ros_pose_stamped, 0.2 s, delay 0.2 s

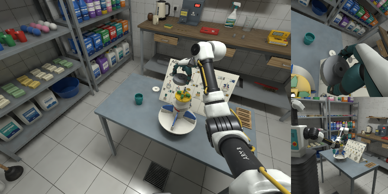R 610 -405 285, 4 1 -100, 94 34 4, 75, tips 16 3 125, 24 93 126, 6 93 125, -10 42 56, -22 41 51. Base. Head -18 42. Camera 90 -31 733, 68 -23 -70, -31 -95 1
pose: {position: {x: 0.6097, y: -0.4048, z: 0.2851}, orientation: {x: 0.576, y: 0.817, z: 0.014, w: 0.013}}
gripper: {position: 0.0752}
thumb: {thumb_x: 0.0155, thumb_y: 0.0027, thumb_z: 0.1249}
index: {index_x: 0.0236, index_y: 0.0930, index_z: 0.1257}
middle: {middle_x: 0.0061, middle_y: 0.0928, middle_z: 0.1251}
ring: {ring_x: -0.0105, ring_y: 0.0423, ring_z: 0.0561}
little: {little_x: -0.0219, little_y: 0.0414, little_z: 0.0511}
base: {forward: 0.0000, left: 0.0000, turn_left: 0.000}
head: {pan: -0.313, tilt: 0.734}

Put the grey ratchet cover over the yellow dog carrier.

pose: {position: {x: 0.5304, y: -0.4281, z: 0.3439}, orientation: {x: 0.608, y: 0.794, z: -0.001, w: 0.001}}
gripper: {position: 0.0603}
thumb: {thumb_x: 0.0163, thumb_y: 0.0201, thumb_z: 0.1248}
index: {index_x: 0.0229, index_y: 0.0848, index_z: 0.1265}
middle: {middle_x: 0.0062, middle_y: 0.0843, middle_z: 0.1244}
ring: {ring_x: -0.0107, ring_y: 0.0425, ring_z: 0.0559}
little: {little_x: -0.0214, little_y: 0.0414, little_z: 0.0510}
base: {forward: 0.0001, left: -0.0001, turn_left: 0.000}
